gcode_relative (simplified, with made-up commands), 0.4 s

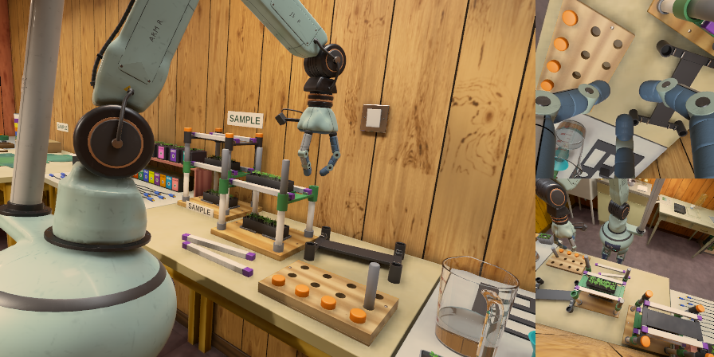R 391 -157 276, 0 0 -100, 100 0 0, 31, tips 0 -24 147, 20 12 146, -21 12 146. Base. Camera -312 -557 401, 78 60 -19, 62 -78 8

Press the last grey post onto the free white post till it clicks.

G91 G1 X-26.5 Y-80.1 Z-46.5 A0.0 B0.0 C0.0 S32.6
M100 (index) 0.9 0.0 0.0
